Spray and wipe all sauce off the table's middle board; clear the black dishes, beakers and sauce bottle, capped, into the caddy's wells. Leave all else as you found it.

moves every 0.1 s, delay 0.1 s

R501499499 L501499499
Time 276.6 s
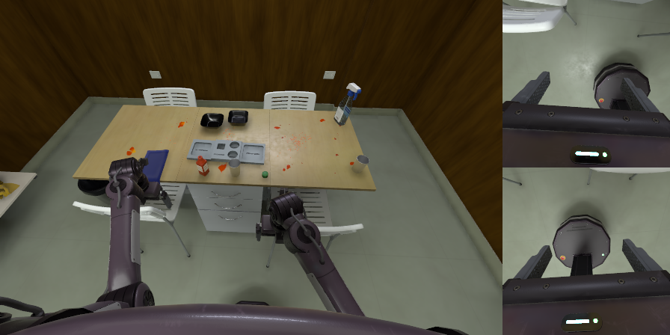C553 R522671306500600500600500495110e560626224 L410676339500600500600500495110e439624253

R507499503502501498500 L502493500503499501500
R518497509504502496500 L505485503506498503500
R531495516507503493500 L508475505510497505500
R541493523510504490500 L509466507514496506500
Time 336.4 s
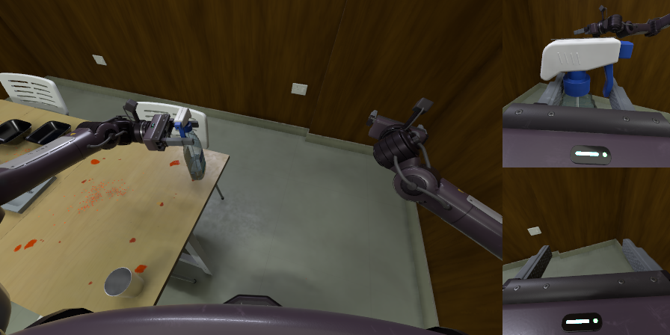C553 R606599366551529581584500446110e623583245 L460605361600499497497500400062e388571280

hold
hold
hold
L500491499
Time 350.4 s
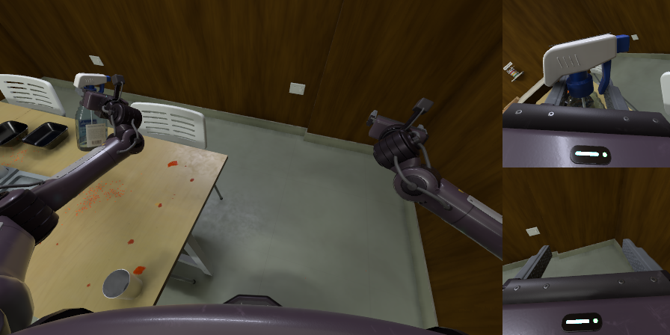C553 R606599366551529581584500446110e623583244 L370596401424500564548567557050e397586281

L524496493504519497500
L525496493503519496500
L525496492502519496500e480489477
L525496492502519496500e482486479
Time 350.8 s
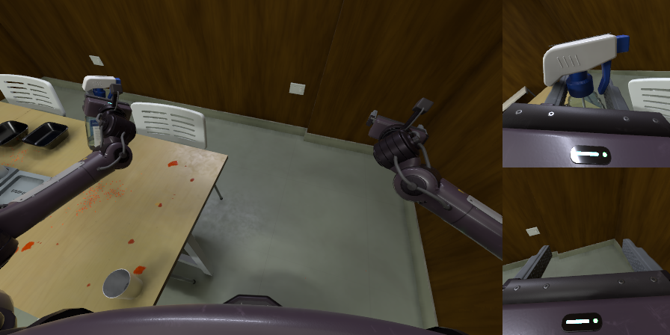C553 R606599366551529581584500446110e623583244 L380595398444500583566560544050e387585269

L525497492502519495500e485487481
L525497492502518495500e487487483
L524496491501518495500
L524496491501519495500
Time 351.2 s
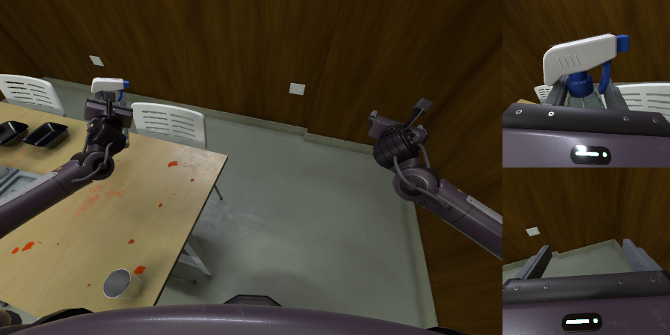C553 R606599366551529581584500446110e623583245 L391595395470500595581553526050e379578260

L525496491501519495500
L525496490501518495500
L525496490500518496500
L525496490500518496500
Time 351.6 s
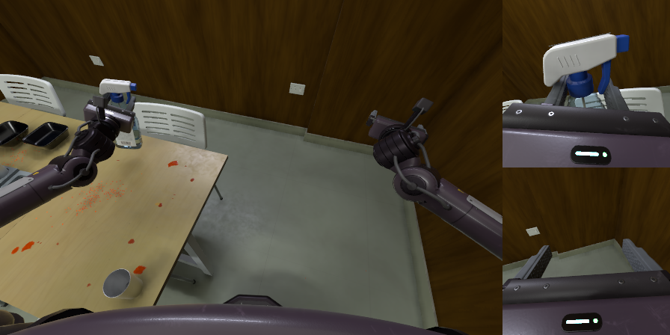C553 R606599366551529581584500446110e623583245 L402594391497500600589545502050e375572254

L525496490500518495500
L525496489499518495500
L525496488498519495500
L525496488498519495500
